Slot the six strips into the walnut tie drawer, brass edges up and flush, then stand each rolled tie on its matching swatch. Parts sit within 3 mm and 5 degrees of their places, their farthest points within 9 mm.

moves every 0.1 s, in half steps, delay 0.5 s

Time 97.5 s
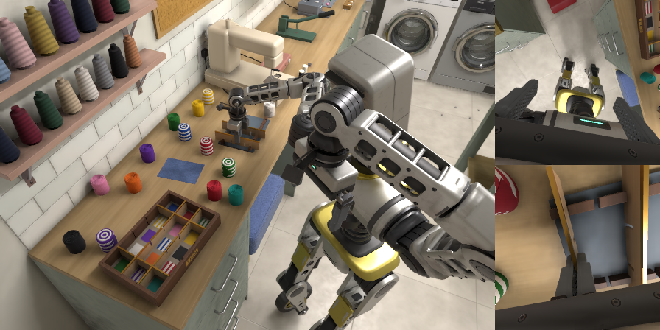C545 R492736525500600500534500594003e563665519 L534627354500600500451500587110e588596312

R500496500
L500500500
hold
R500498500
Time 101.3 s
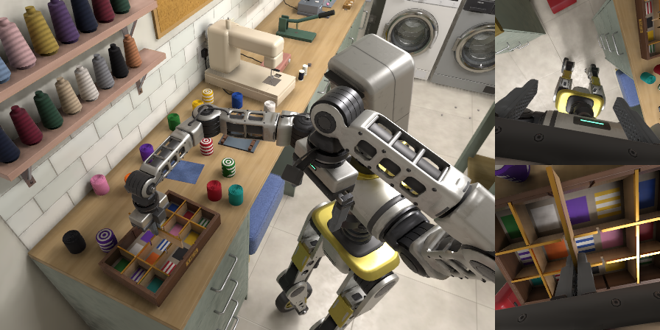C545 R434721396500600500548500588003e471661457 L535627354500600500451500587110e588595312

hold
R500504500
R500508500501500497500
R500512500
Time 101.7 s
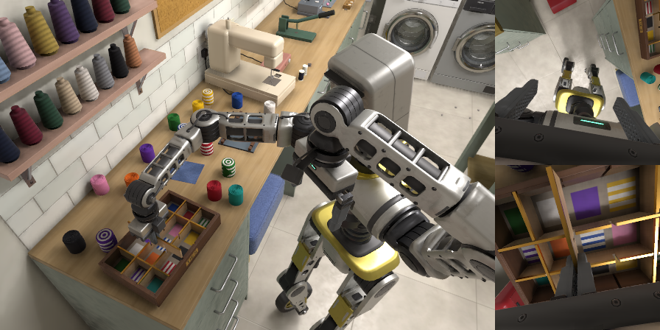C545 R434724394500600500548500588003e471661456 L535627354500600500451500587110e588596312

R500512500
R498512501
R498510501
R500512500
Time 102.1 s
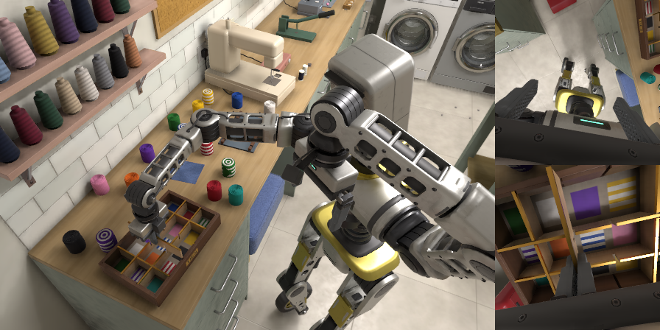C545 R434724394501600500548500588003e471661455 L535627354500600500451500587110e588596312

R500512500
R500514500
R500514500
R500514500
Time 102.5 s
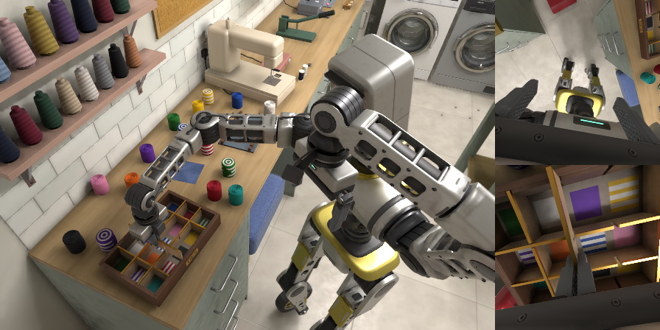C545 R434727394501600500548500588003e471662455 L535627354500600500451500587110e588596312

R500514500
R500514500
R500512500
R500512500
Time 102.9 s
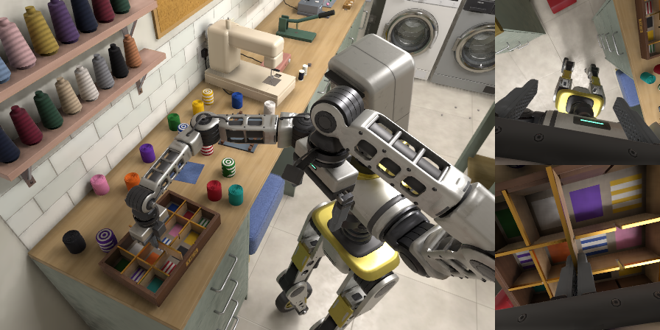C545 R434729394501600500548499588003e471663455 L535627354500600500451500587110e588596312

R500512500
R500514500
R500514500
R500514500
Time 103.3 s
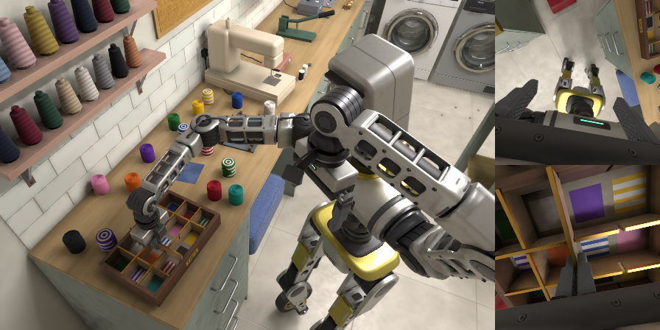C545 R434732394501600500548500588003e471665454 L535627354500600500451500587110e588596312

R500512500
R500512500
R500512500
R500514500
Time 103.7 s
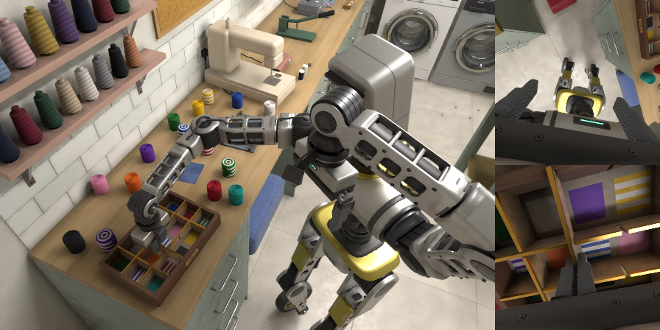C545 R434735394501600500548500588003e471666454 L535627354500600500451500587110e588596312

R500514500
hold
hold
R500506500500500500523
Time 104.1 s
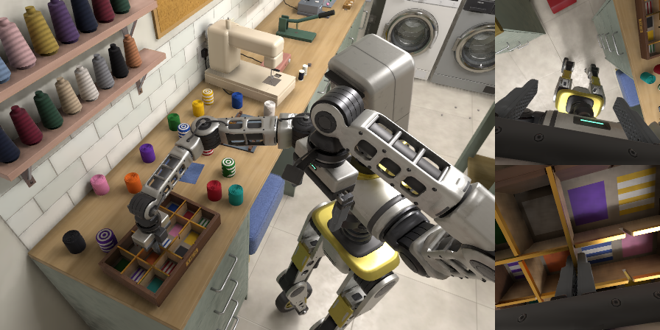C545 R434737394501600500548500588003e471667454 L535627354500600500451500587110e588596312

R500500500
hold
R500494500
hold
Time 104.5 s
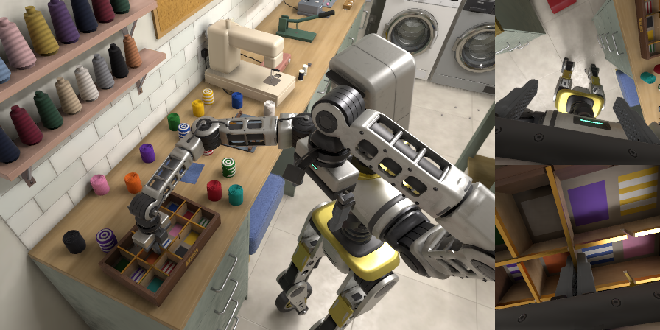C545 R434737394501600500548500588003e471667454 L535627354500600500451500587110e588595312

hold
hold
hold
R500482500
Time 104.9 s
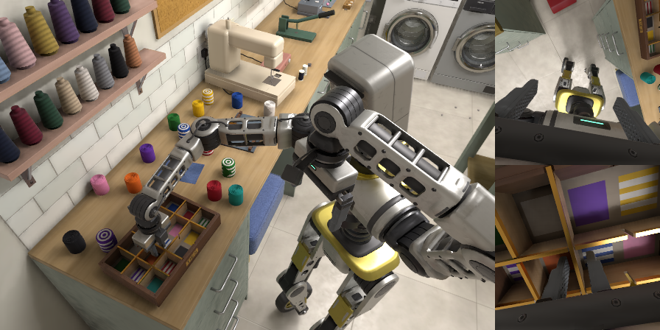C545 R434737394501600500548500588026e471667454 L535627354500600500451500587110e588596312

R499464503
R496450512503498503500
R490444531507494508500
R486456564506494511500
R489474595501496510500
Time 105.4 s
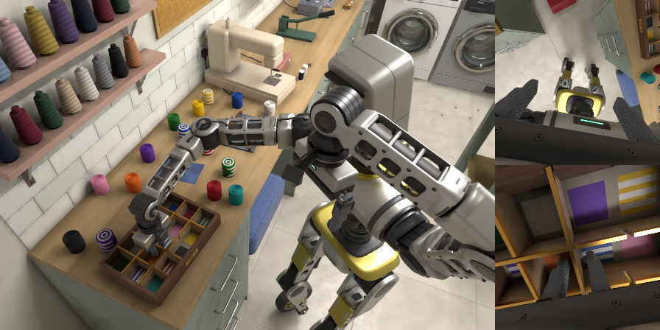C545 R434735394501600500548500588026e471666454 L534627354500600500451500587110e588596312

R492486609496500508500
R495488608492502507500
R499490606489504506500
R502492608489504504500
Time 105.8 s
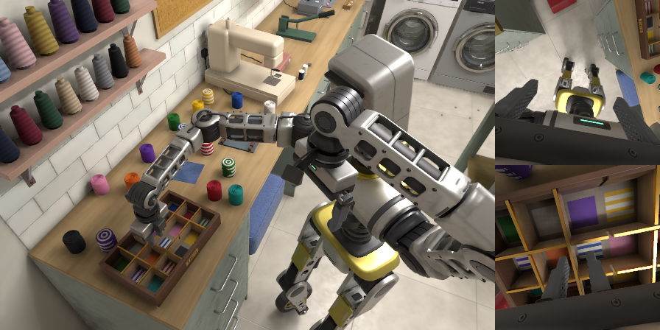C545 R431724405494600503545500589026e472661461 L535627354500600500451500587110e588596312

R504492607488504502500
R504492607486506503500
R505494606486506503500
R509494605488504502500
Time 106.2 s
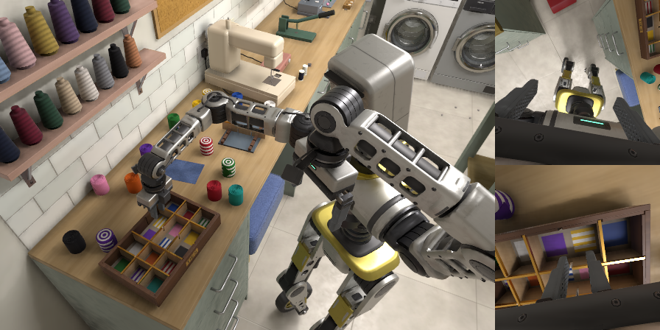C545 R431722428489599497547508588026e480660484 L535627354500600500451500587110e588596312

R514494605491502499500
R520496605491502499500
R528500605494502500500
R536502604496500501500
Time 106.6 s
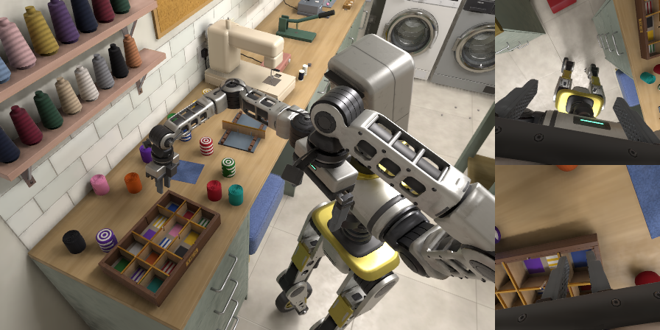C545 R432720452486598487550518585026e494660502 L535627354500600500451500587110e588596312

R543502599e571502532 Le502500499
R549504597499498498500e569506529
R556508595501498497500e567504523
R560510593503498497500e568500519
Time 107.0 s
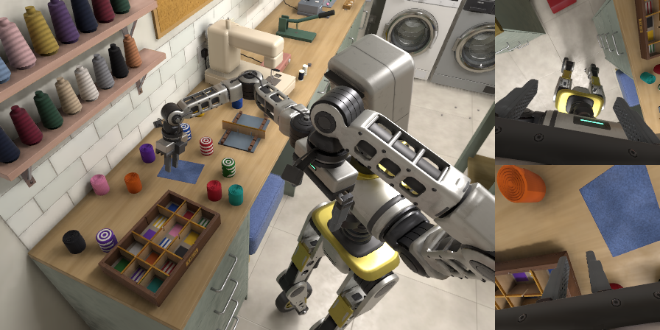C545 R436720472486597482551523583026e509659512 L534627354500600500451500587110e588596312

R563510590505496496500e565498515
R565510589505494496500e563498512
R565510589506494498500e560498509
R566508591506496498500e557496505
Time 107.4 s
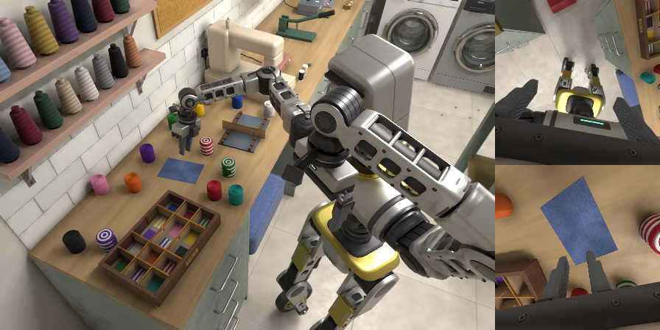C545 R449721496487597482550523584026e525659519 L534627354500600500451500587110e588596312

R568506591507494495500e552496503
R569502588509492495500e549496500
R571498587511490494500e544494499
R572492585512490492500e539488497
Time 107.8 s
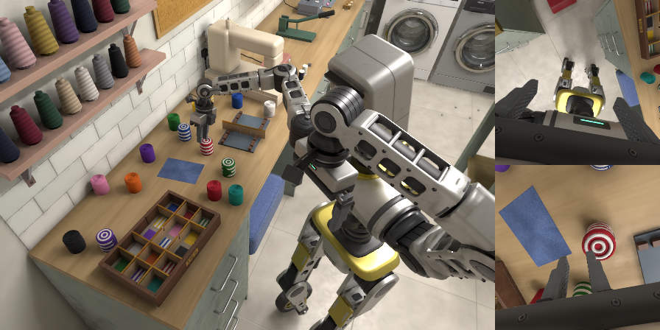C545 R463723516489598485546519587026e539659521 L534627354500600500451500587110e588596312

R566486574514488491500e535486496
R557484559514486491500
R539496537510490492500
R519512519507496495500
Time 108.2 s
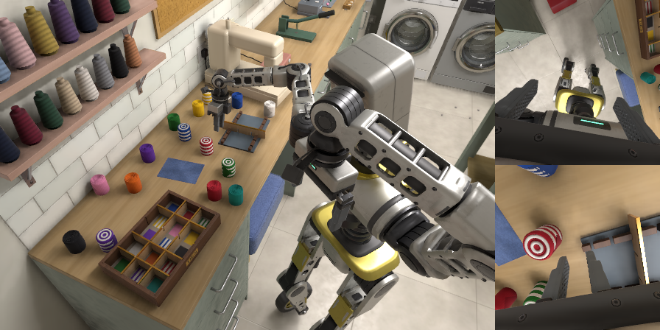C545 R479723535494599491541511590026e550658521 L535627354500600500451500587110e588595312

R506512506504498499500
R501504502
hold
hold
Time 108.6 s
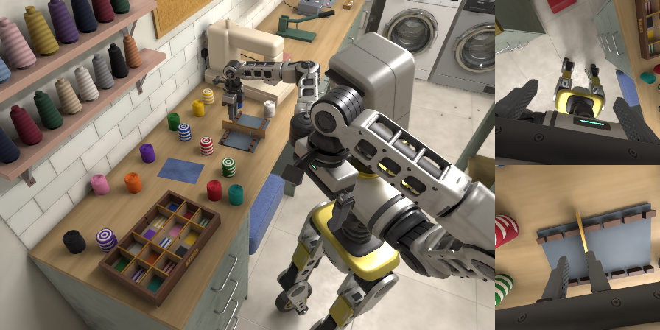C545 R489721546500600498535502594026e556655521 L535627354500600500451500587110e588595312

R511508494
R524518490
R538528487
R543536485
R531546487
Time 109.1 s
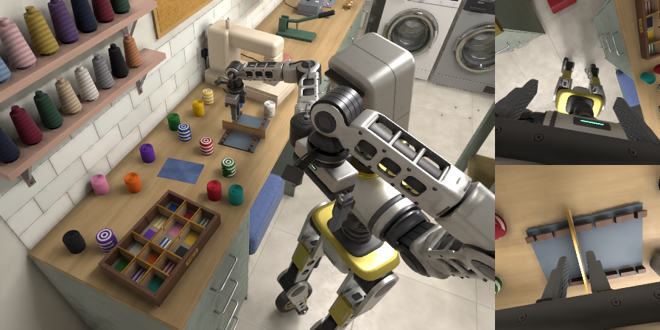C545 R490722547500600500534500594026e556655521 L535627354500600500451500587110e588595312

R514550493e510522499
R504542499
R503530501
R500516500
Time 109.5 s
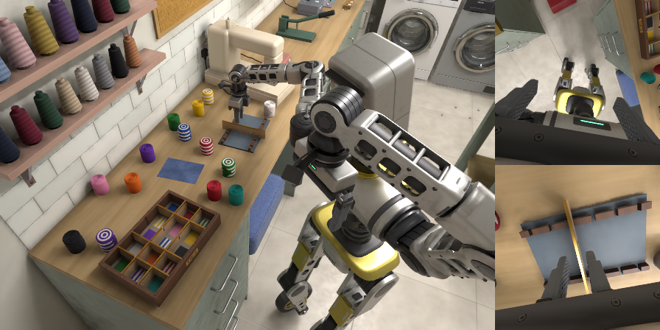C545 R497728544500600500534500594026e562655519 L535627354500600500451500587110e588595312

hold
hold
hold
R500500500500500500474
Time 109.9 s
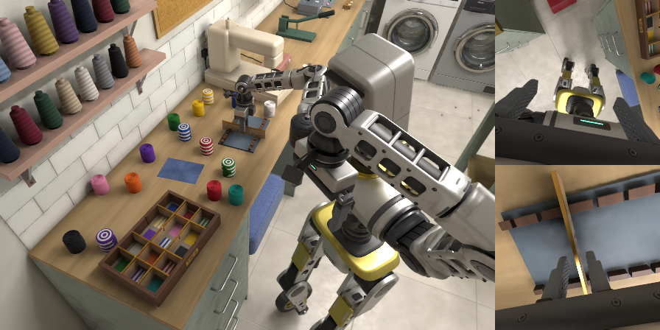C545 R499737543500600500534500594026e563659519 L534627354500600500451500587110e588595312

hold
hold
hold
hold
hold
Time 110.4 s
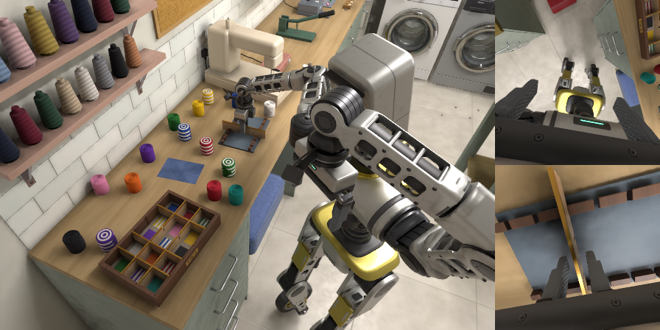C545 R499738543500600500534500594026e563659519 L535627354500600500451500587110e588595312

R500484500
R500464500
R497444497
R488436489e506482498
R460450470500502500500
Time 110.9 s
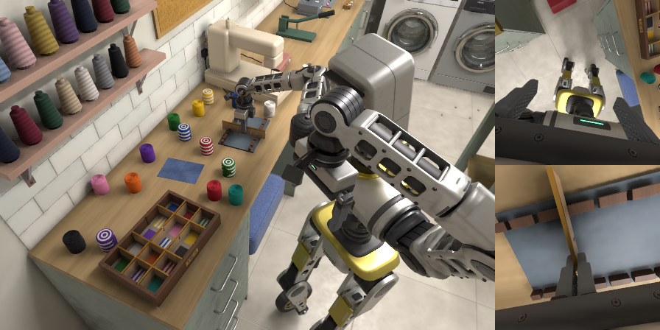C545 R499738543500600500534500594003e563659519 L535627354500600500451500587110e588595312

R432472450
R415488439500502500500
R412494436500504500500e425506509
R412496436e424510506
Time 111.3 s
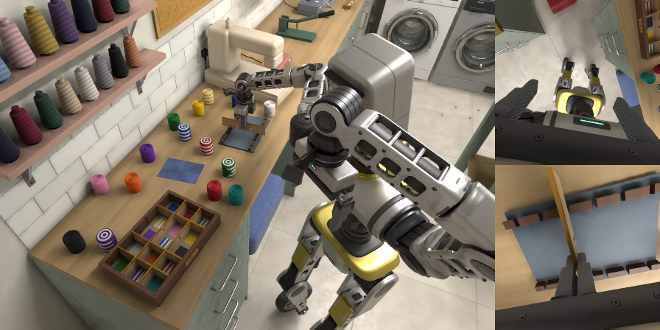C545 R498729543500600500534500594003e564655519 L535627354500600500451500587110e588595312

R414496437500502500500e418510501
R412496437500502500500e414510496
R412496436500504500500
R414494435
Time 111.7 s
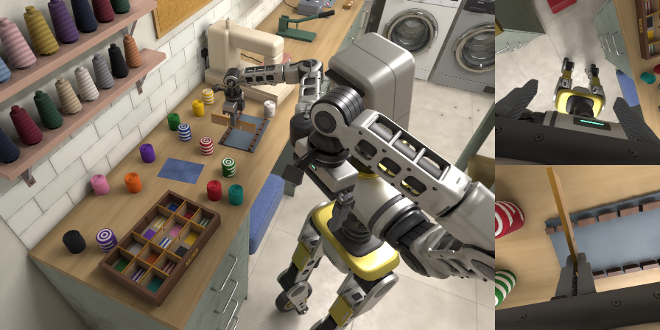C545 R481723530500600500536500593003e551654521 L534627354500600500451500587110e588595312

R415496434501502502500
R420496429501504502500
R426496422
R436496414500502500500
